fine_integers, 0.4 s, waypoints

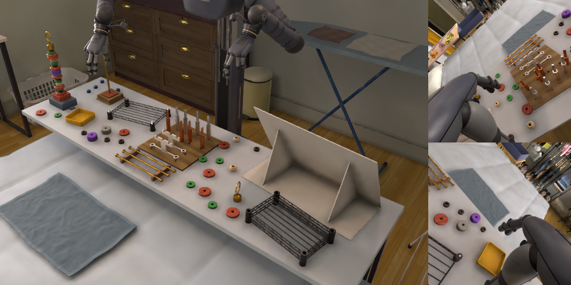R 650 -99 237, 0 0 -100, 94 34 0, 96, tips 15 -11 123, 24 103 125, 6 105 125, -10 40 66, -22 39 60. L 401 438 301, 0 0 -100, -100 0 0, 96, tips 15 11 123, 24 -103 125, 6 -105 125, -10 -40 66, -22 -39 60. Base. Camera 1582 1348 982, -62 -54 -57, -65 76 0
64994,-9916,23710,-18011,-25726,-74,9600,1515,-1112,12336,2363,10303,12498,604,10528,12532,-1026,4009,6649,-2165,3901,6021,40125,43776,30080,22209,-22211,0,9600,1516,1113,12336,2384,-10300,12500,593,-10515,12528,-1019,-4047,6581,-2161,-3911,5984,0,0,0

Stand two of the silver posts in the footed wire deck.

65004,-9907,23725,-18006,-25737,-82,6146,1528,1007,12436,2358,8143,12565,600,8404,12533,-1039,4015,6711,-2139,3889,6045,40125,43781,30087,22209,-22217,-3,6146,1528,-1006,12436,2379,-8150,12566,589,-8391,12530,-1025,-4050,6581,-2131,-3922,5979,0,0,0
